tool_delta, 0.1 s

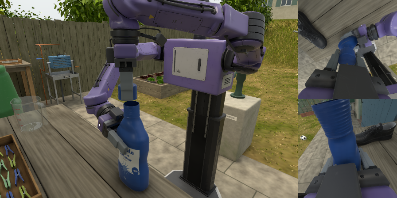R -41 294 445, 67 34 -66, -70 0 -71, 68. L -55 143 448, 0 100 -1, -8 1 100, 49. Camera 437, 0 34 94, 100 -1 0

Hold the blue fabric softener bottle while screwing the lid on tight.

R500500500500500500488 L496503504506500500490
